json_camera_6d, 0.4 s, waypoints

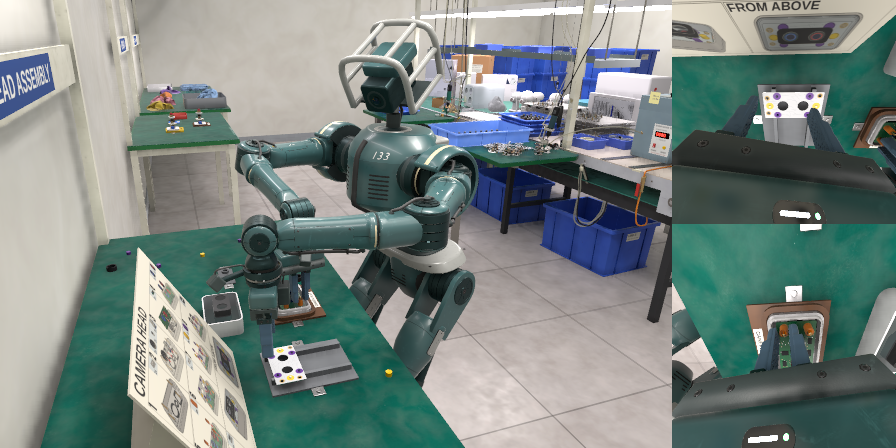R -85 169 1191, 0 93 37, -89 17 -43, 15. L -126 215 948, 3 94 35, -8 -35 93, 69. Base. Camera 1434, 0 -93 -36
{"right": {"position": [-0.085, 0.169, 1.191], "rotation": [0.464, 0.322, -0.825, -0.886, 0.174, -0.430], "gripper": 0.015}, "left": {"position": [-0.126, 0.215, 0.948], "rotation": [-0.997, 0.052, -0.064, -0.078, -0.348, 0.934], "gripper": 0.069}, "base": [0.000, 0.000, 0.000]}

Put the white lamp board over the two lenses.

{"right": {"position": [-0.099, 0.126, 1.206], "rotation": [0.435, 0.327, -0.839, -0.900, 0.162, -0.404], "gripper": 0.045}, "left": {"position": [-0.117, 0.226, 0.962], "rotation": [-0.924, -0.117, 0.363, 0.381, -0.333, 0.862], "gripper": 0.069}, "base": [0.000, 0.000, 0.000]}
